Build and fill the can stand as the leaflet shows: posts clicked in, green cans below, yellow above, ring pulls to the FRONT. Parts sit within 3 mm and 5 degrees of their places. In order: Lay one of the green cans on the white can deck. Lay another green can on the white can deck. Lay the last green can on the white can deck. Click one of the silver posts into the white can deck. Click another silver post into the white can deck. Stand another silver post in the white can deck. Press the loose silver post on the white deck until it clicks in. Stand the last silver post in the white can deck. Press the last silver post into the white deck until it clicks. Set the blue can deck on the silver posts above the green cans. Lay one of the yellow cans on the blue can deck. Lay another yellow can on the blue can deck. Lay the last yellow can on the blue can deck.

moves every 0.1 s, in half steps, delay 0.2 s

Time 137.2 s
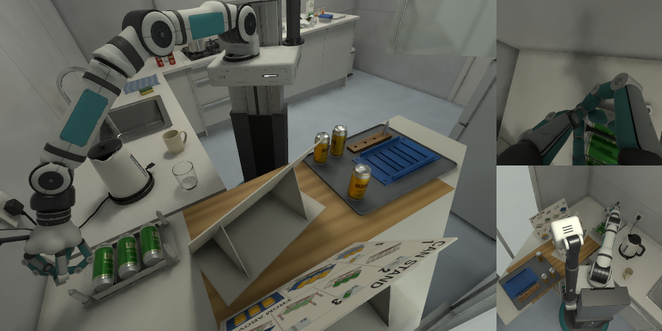C542 R369619300479580444528560575020t500504645i524493611m515520611r486520611l477493612e434521410

R501500502t500497501
R501516502t500497501
R501532502l500500499
R502536503
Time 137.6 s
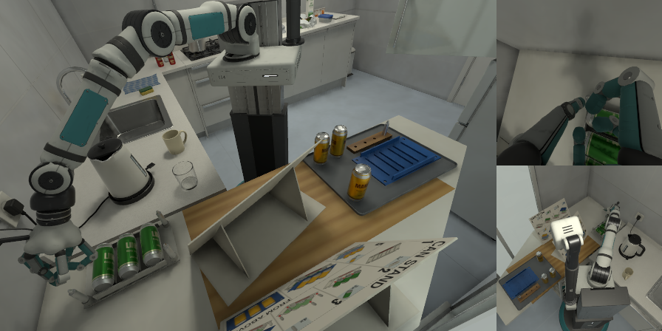C542 R369619300479580444528560575021t500502646i526492609m516522609r485521608l474492609e434523410

R501526502
R501518502
R502516503
R502514503
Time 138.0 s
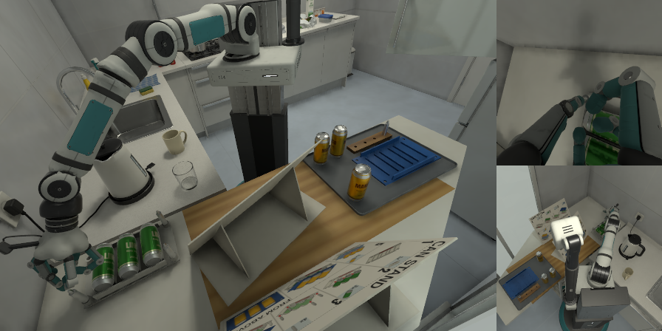C542 R369626300479580444528560575020t500500646i526492609m516522609r485521608l474492609e434528409

R501510502
R500510504
R501512506
R503512505
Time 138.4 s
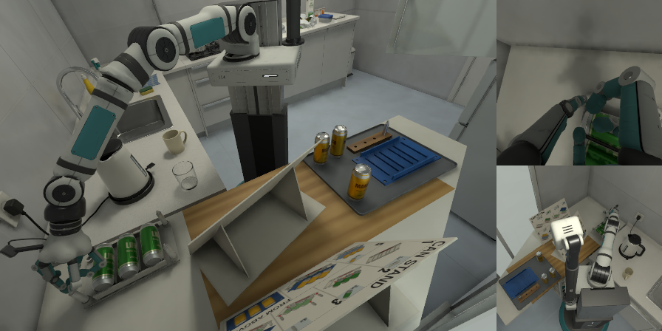C542 R369629300479580444528560575020t500500647i526492609m516522609r485521608l474492609e433530409

hold
hold
hold
R501516506t500502499
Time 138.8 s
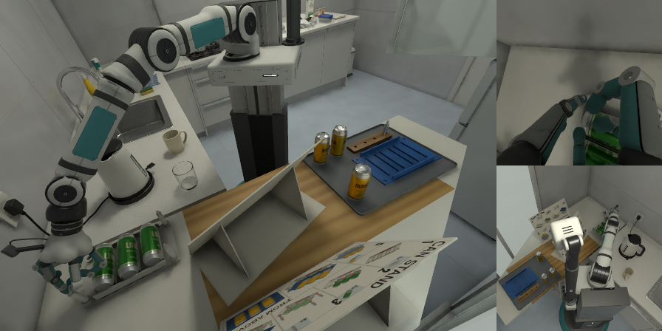C542 R369630300479580443527561575020t500499647i526492609m516522609r485521608l474492609e433531409

R502520508
R502522508
R504526507t500504498
R504528507t500505497
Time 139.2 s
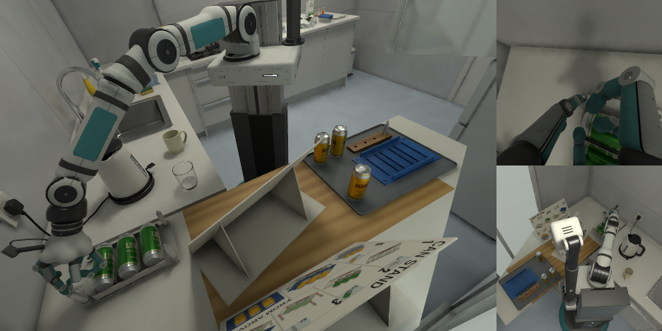C542 R369630300479579443527561574021t500497648i526492609m516522609r485521608l474492609e433531409

R501520506t500504498
hold
hold
hold
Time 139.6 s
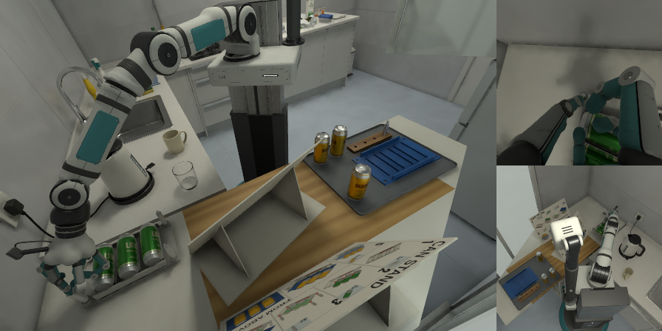C542 R369633300479579443527561575020t500500647i526492609m516522609r485521608l474492609e433533409

R500500504t500503498
R499490503
R498484501
R498476501
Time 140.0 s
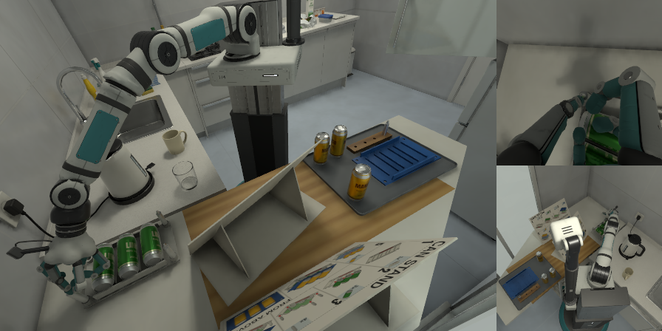C542 R369632300479580443527560575020t500501646i526492609m516522609r485521608l474492609e433532409

R501470502
R501468502t500498501
R502464503
R502460503t500498502
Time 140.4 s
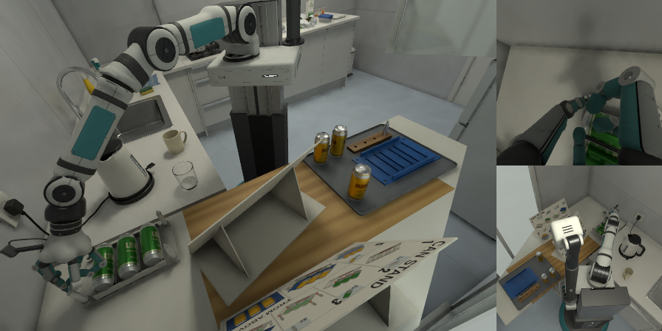C542 R369627300479580444528560575021t500503645i526492609m516522609r485521608l474492609e433528409

R501462502t500498501
R501468502
R501480502
hold
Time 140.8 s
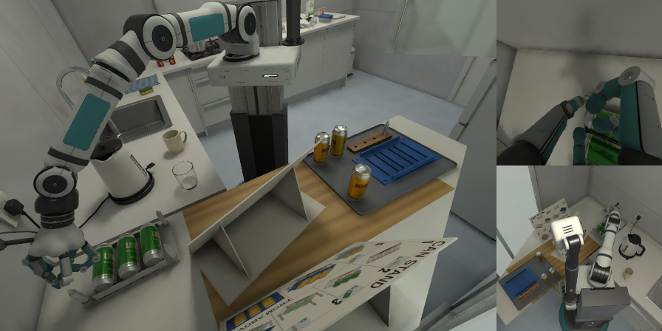C542 R369620300479580444528560575020t500500646i526492609m516522609r485521608l474492609e434522410

hold
hold
hold
hold
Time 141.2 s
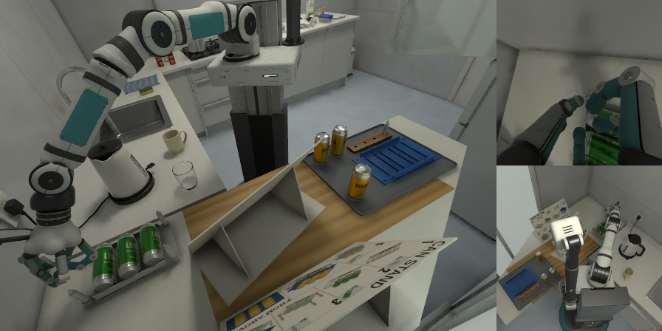C542 R369619300479580444528560575020t500500646i526492609m516522609r485521608l474492609e434522410

hold
R501516502
R501532502
R499538503
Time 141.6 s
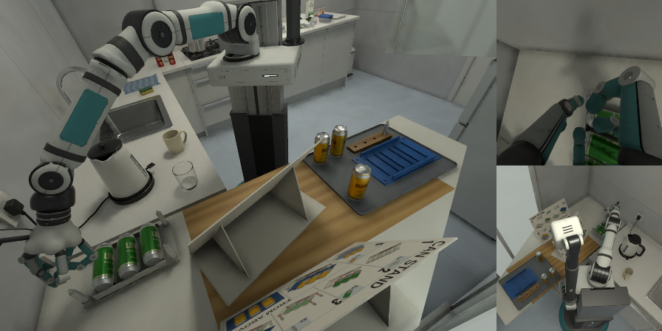C542 R369620300479580444528560575020t500500646i526492609m516522609r485521608l474492609e434523410

R499526503
R501520502
R501516502
R502514503
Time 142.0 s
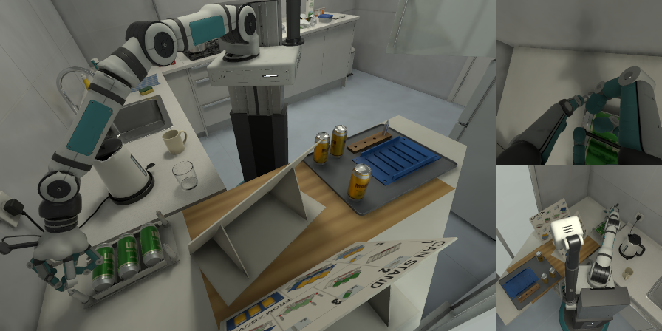C542 R369626300479580444528560575020t500500646i526492609m516522609r485521608l474492609e433528409

R501508502
R502510503
R502512503
R502512503t500501500
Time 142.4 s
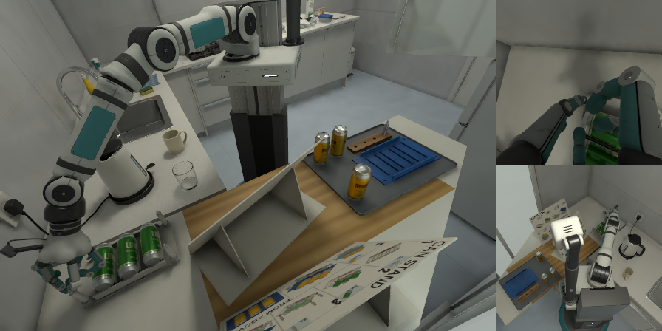C542 R369629300479580444528560575020t500500646i526492609m516522609r485521608l474492609e433531409

hold
R503510505
Rt500503499
Rt500504498
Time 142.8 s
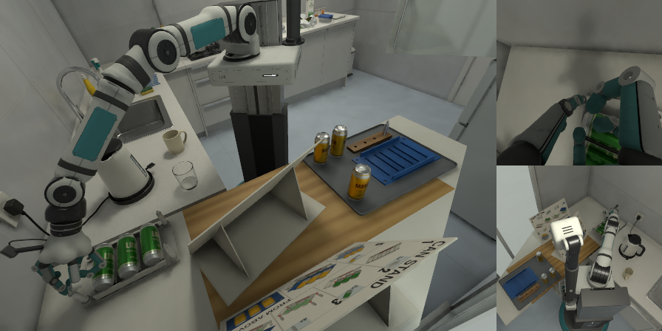C542 R369630300479580443527561575021t500498648i526492609m516522609r485521608l474492609e433531409

R503512505
R504516507
R505520509t500504498
R505524509
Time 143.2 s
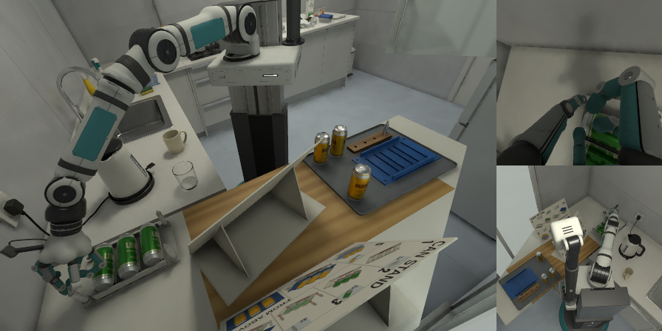C542 R369630300479579443527561575020t500499647i526492609m516522609r485521608l474492609e433531409

R504528507
R504530507t500505497
R504532507t500504497
Rt500505497
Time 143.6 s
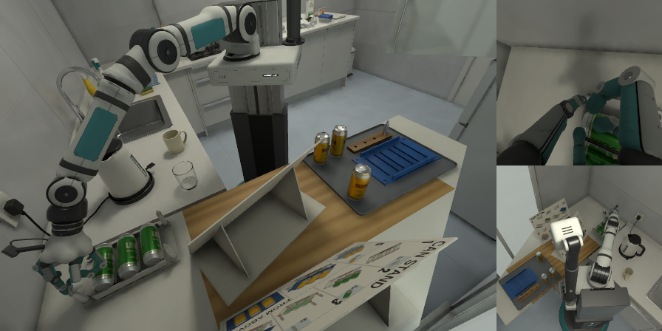C542 R369630300478579443527561574020t500499647i526492609m516522609r485521608l474492609e433532409

hold
hold
R504520507
R504510507
R503502505t500505497
